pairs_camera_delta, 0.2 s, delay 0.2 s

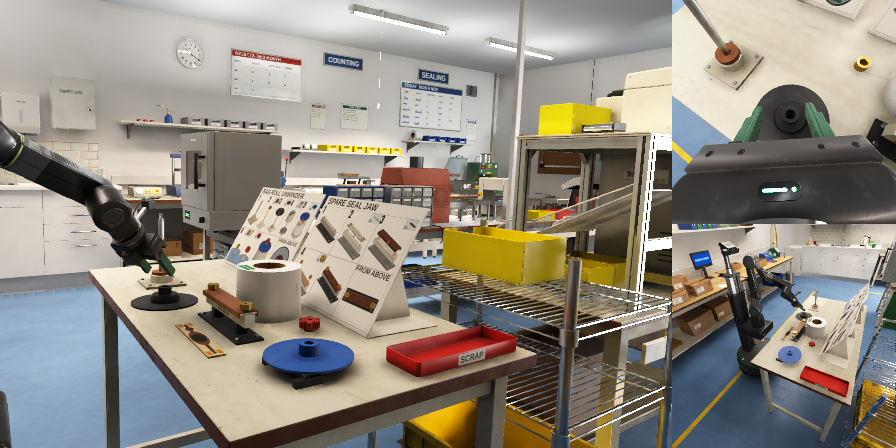R -436 110 1256, 22 64 74, 94 6 -33, 60. Base. Camera 350, 3 -99 -11

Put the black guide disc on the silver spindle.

position x=+6 y=+12 z=-2 rotation rx=+0.3 ry=+0.5 rz=+0.0 | base forward=+0 left=+0 turn_left=+0.0
